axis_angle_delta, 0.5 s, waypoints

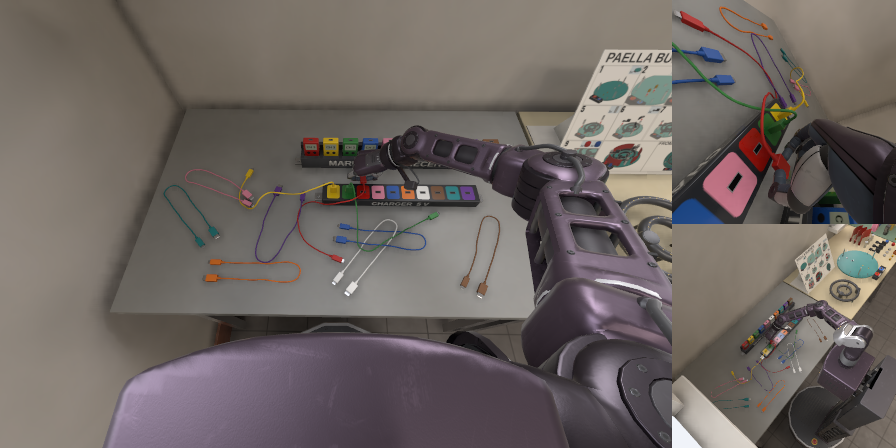R 555 -72 836, 26 5 -96, 0 100 5, 6, tips 14 25 91, 16 50 92, 6 38 53, -8 36 47, -18 35 43. Base. Head 0 63. Camera 115 -2 1431, 45 0 -89, 0 -100 0

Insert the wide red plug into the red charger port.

position: 0.1 0.0 -1.4; gripper: 0.0; thumb: 0.0 0.5 -0.2; index: 0.0 -0.5 -0.3; middle: 0.0 0.0 0.1; ring: 0.0 0.0 0.1; little: 0.0 0.0 0.1
head: 0.1 -0.1
